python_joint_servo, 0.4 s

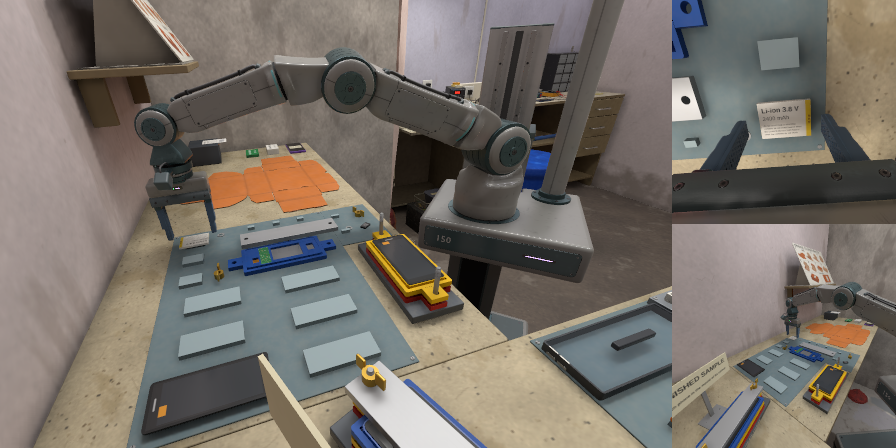R joints 47 60 -13 46 12 75 77, 489 -544 38, 0 1 -100, 72 -69 -1, 78. Torso joints 418. Base. Camera 879 37 371, -77 -43 -47, -47 88 -4
arm.servo_j([0.818, 1.056, -0.225, 0.806, 0.202, 1.303, 1.346])
arm.gripper.move(0.078)
torso.move(0.418)
base.move(0.000, 0.000, 0.000)

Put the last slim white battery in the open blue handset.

arm.servo_j([0.821, 1.064, -0.221, 0.825, 0.208, 1.269, 1.340])
arm.gripper.move(0.076)
